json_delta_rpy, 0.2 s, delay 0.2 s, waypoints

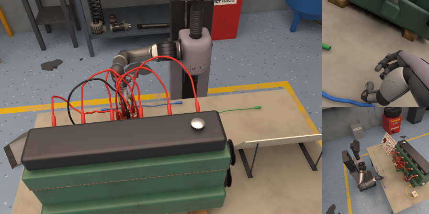R 334 -368 39, 7 39 -92, 97 -25 -3, 16, tips 14 20 91, 15 59 91, 6 37 62, -8 33 56. Base. Camera 1365 -281 1102, -69 4 -72, 10 99 -4

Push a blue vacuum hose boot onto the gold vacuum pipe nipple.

{"arm": {"position": {"x": -0.2, "y": -0.4, "z": -0.1}, "grip": 0.20, "thumb": {"thumb_x": 0.7, "thumb_y": 0.0, "thumb_z": 0.0}, "index": {"index_x": -0.6, "index_y": 1.0, "index_z": -0.4}, "middle": {"middle_x": 0.0, "middle_y": -0.1, "middle_z": -0.2}, "ring": {"ring_x": 0.0, "ring_y": 0.0, "ring_z": 0.1}}, "base": {"forward": -15.5, "left": 109.6, "turn_left": 0.1}}
